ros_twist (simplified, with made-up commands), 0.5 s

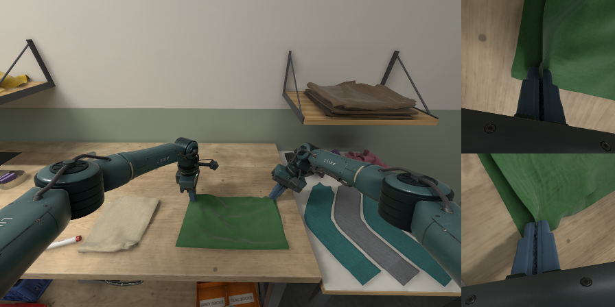R 608 -159 673, -5 46 -88, 15 88 45, 2. L 598 139 678, -5 0 -100, -100 1 5, 2. Base. Head 0 34. Camera 118 0 1202, 83 0 -56, 0 -100 0

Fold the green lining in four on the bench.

right_twist: {linear: {x: 0.007, y: -0.006, z: 0.006}, angular: {x: 0.00, y: 0.00, z: -0.05}}
right_gripper: {position: 0.036}
left_twist: {linear: {x: -0.002, y: 0.002, z: 0.000}, angular: {x: 0.00, y: -0.04, z: 0.00}}
left_gripper: {position: 0.036}
cmd_vel: {linear: {x: 0.000, y: 0.000}, angular: {z: 0.000}}
head: {pan: 0.00, tilt: 0.00}
